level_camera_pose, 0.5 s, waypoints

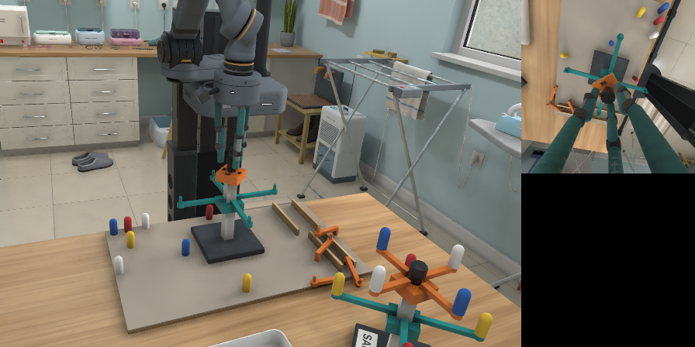R -30 402 922, 0 100 1, -99 0 13, 37. Base. Camera 1467, 4 43 90, 100 -9 0
R492600481500600501401500513037 B500500500

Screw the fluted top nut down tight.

R492600481500600501405500533024
